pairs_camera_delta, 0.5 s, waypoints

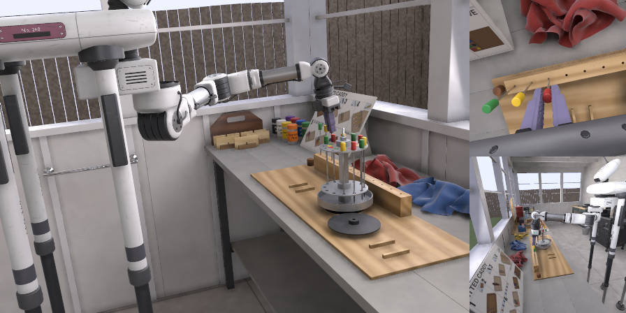R 349 -103 1593, 25 92 30, 28 23 -93, 13. Base. Camera 1376, -8 -96 -26

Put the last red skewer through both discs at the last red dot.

position x=-10 y=-91 z=-30 rotation rx=-0.1 ry=+0.0 rz=-0.1 grip=-5 | base forward=+0 left=+0 turn_left=+0.0
